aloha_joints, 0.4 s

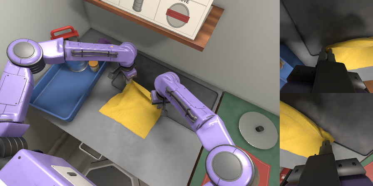R joints 111 6 53 77 -37 -76 37, 540 -16 67, -1 -1 -100, 65 -76 0, 2. L joints 103 35 64 84 -52 -87 45, 571 190 68, 1 0 -100, -41 -91 -1, 10. Torso joints 685. Base. Camera 219 -79 798, 40 22 -89, 55 -84 4
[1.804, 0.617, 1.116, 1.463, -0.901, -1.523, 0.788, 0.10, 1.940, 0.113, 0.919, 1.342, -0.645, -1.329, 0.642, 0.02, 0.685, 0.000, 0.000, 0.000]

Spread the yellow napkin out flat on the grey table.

[1.811, 0.690, 1.150, 1.540, -0.913, -1.573, 0.521, 0.07, 1.976, 0.115, 0.924, 1.389, -0.633, -1.328, 0.674, 0.00, 0.685, 0.000, 0.000, 0.000]
